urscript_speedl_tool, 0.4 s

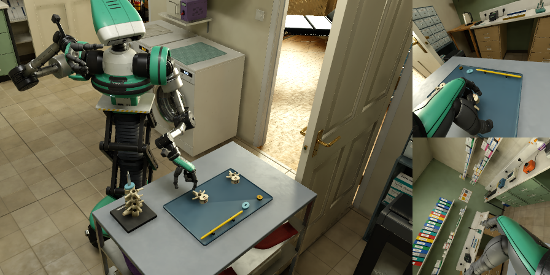R -375 489 1204, 94 -10 -32, -29 24 -93, 96, tips 15 -12 123, 21 106 124, 4 106 125, -13 107 122, -28 104 102. L -42 1073 1197, -3 93 -36, -100 0 7, 40, tips 15 -9 124, 15 -84 125, 7 -44 74, -10 -40 66, -21 -39 59. Base. Camera 1190, 3 56 83, 100 -5 0

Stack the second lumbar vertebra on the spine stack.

speedl(in_tool([0.000, 0.000, 0.000, 0.00, 0.00, 0.00]), a=5) # right
rq_move(0) # right
set_thumb([0.000, 0.000, 0.000]) # right
set_index([0.000, 0.000, 0.000]) # right
set_middle([0.000, 0.000, 0.000]) # right
set_ring([0.000, 0.000, 0.000]) # right
set_little([0.000, 0.000, 0.000]) # right
speedl(in_tool([-0.067, -0.088, 0.033, 0.37, -0.02, -1.01]), a=5) # left
rq_move(149) # left
set_thumb([0.000, 0.000, 0.000]) # left
set_index([0.000, 0.000, 0.000]) # left
set_middle([0.000, 0.000, 0.000]) # left
set_ring([0.000, 0.000, 0.000]) # left
set_little([0.000, 0.000, 0.000]) # left
set_base([0.000, 0.000, 0.000])
